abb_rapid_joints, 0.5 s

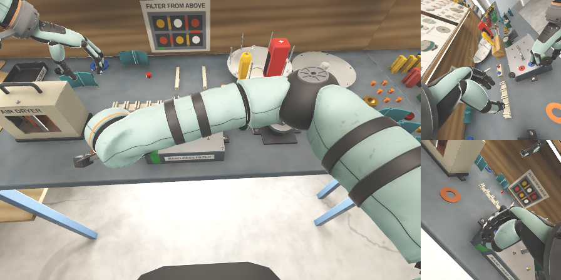R joints 96 10 -81 92 80 -106 133, 437 151 919, 1 1 -100, 99 11 2, 18, tips 10 23 104, 20 51 104, 5 57 106. L joints 80 73 -56 84 137 -82 -13, 563 262 1053, -1 0 -100, -45 89 1, 40, tips 13 -13 105, 20 -66 105, 5 -66 105. Torso joints 232. Base. Head -3 46. Camera 145 -1 1347, 59 -4 -81, -5 -100 1
T_ROB_R: MoveAbsJ [95.5,9.7,-81.0,92.4,80.2,-105.6,132.8], vmax, fine, tool0;
T_ROB_R: g_MoveTo 18.4;
T_ROB_R: Set_thumb [10.2,22.7,103.7];
T_ROB_R: Set_index [19.8,50.9,104.3];
T_ROB_R: Set_middle [4.8,56.5,105.6];
T_ROB_L: MoveAbsJ [79.6,72.6,-56.0,83.9,137.2,-81.9,-12.6], vmax, fine, tool0;
T_ROB_L: g_MoveTo 40.1;
T_ROB_L: Set_thumb [13.2,-13.0,104.7];
T_ROB_L: Set_index [19.6,-65.7,105.1];
T_ROB_L: Set_middle [5.2,-65.8,105.2];
Set_torso [232.5];
Set_base [0.0,0.0,0.0];
Set_head [-2.8,45.9];

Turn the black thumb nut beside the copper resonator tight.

T_ROB_R: MoveAbsJ [95.6,9.9,-81.0,92.8,80.4,-105.8,133.0], vmax, fine, tool0;
T_ROB_R: g_MoveTo 0.0;
T_ROB_R: Set_thumb [16.5,40.6,98.5];
T_ROB_R: Set_index [18.5,43.1,102.1];
T_ROB_R: Set_middle [4.3,39.0,98.5];
T_ROB_L: MoveAbsJ [79.6,72.8,-56.0,84.4,137.1,-81.8,-12.3], vmax, fine, tool0;
T_ROB_L: g_MoveTo 40.6;
T_ROB_L: Set_thumb [13.4,-12.9,104.6];
T_ROB_L: Set_index [19.6,-65.9,105.1];
T_ROB_L: Set_middle [4.6,-66.7,105.1];
